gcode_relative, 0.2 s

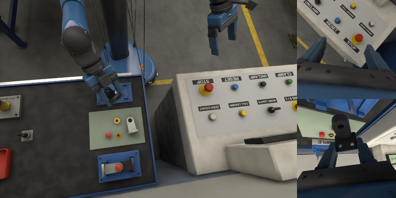R 537 -201 109, 62 19 -76, -30 96 0, 50. L 511 244 193, 61 22 -76, 34 -94 0, 94. Base. Camera 721 -206 676, -23 20 -95, 39 92 10

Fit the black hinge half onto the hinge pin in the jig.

T1 G91 G1 X-4.5 Y8.0 Z-1.1 A0.0 B0.0 C8.6 S39.7
